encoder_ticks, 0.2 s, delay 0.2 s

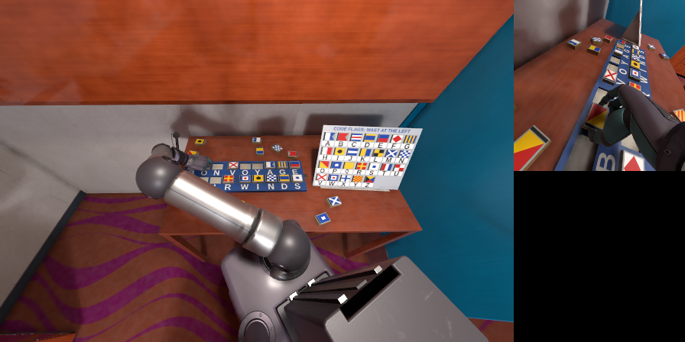R joints -39 69 -33 63 -7 71 150, 634 88 33, 32 -16 -93, -48 -88 -1, 33, tips 14 14 124, 14 80 125, 6 45 63, -10 43 56, -22 42 51. Torso joints 610. Base. Camera 7 120 746, 52 -29 -81, -48 -88 0
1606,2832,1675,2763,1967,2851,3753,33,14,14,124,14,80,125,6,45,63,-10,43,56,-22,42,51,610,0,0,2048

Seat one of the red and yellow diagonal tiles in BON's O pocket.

1607,2831,1674,2764,1966,2849,3751,32,14,13,124,14,80,125,7,44,63,-10,43,55,-21,41,52,610,0,0,2048
